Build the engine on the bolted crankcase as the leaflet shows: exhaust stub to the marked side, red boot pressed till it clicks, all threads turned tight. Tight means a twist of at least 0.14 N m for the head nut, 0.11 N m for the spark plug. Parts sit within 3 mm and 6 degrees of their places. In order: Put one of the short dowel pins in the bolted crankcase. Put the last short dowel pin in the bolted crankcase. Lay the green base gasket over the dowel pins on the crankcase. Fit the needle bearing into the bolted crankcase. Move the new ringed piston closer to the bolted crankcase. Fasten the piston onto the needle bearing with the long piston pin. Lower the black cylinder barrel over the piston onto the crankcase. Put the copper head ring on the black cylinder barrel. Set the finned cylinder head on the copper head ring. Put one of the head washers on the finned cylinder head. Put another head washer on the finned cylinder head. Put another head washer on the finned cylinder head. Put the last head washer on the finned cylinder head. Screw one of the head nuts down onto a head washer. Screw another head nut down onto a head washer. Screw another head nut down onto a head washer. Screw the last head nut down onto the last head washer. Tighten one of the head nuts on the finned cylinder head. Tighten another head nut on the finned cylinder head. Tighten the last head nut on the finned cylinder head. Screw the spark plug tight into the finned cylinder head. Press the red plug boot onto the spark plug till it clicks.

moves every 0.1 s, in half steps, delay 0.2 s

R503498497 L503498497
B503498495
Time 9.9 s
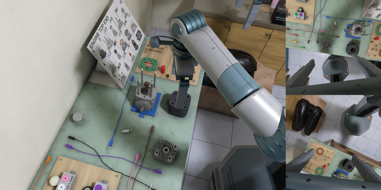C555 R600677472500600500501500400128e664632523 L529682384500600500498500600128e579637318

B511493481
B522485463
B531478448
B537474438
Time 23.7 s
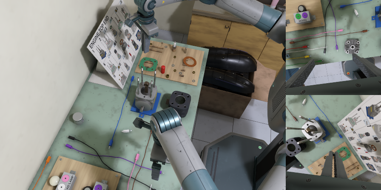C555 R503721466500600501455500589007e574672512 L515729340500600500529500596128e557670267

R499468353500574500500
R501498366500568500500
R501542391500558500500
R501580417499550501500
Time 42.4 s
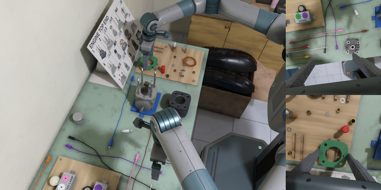C555 R507766493500600500472500404094e585697529 L515729341500600500529500596128e557670267

R497352424e467416456
R497352415
R498358408
R498366397
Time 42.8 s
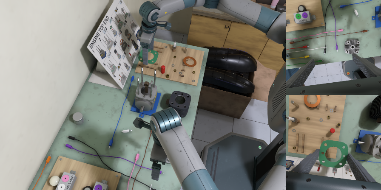C555 R507743481500600500472500404094e580684524 L515729340500600500529500596128e557670267

R497378384
R497394373e459424405
R495420366e461428400
R495450363e461448400
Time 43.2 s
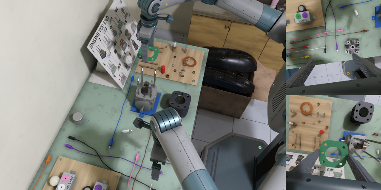C555 R506722463500600500472500404094e574671511 L515729340500600500529500596128e557670267

R497492373e463480410
R497522390
R498540425
R500540455
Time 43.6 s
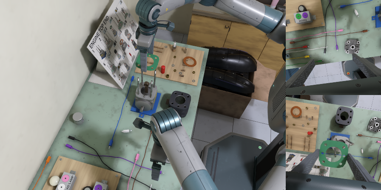C555 R504718441501600501472501404094e568665496 L515729340500600500529500596128e557670267

R503526480
R504512493
hold
hold
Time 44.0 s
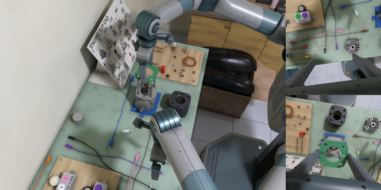C555 R504723435500600500472500404094e566668493 L515729341500600500529500596128e557670267

hold
hold
R501502501
R501504501
R501510501
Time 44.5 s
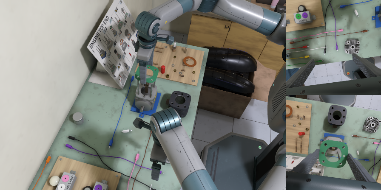C555 R504723435500600500472500404094e566668493 L515729340500600500529500596128e557670267

R504516501
R504530501
R504546501
R501564501
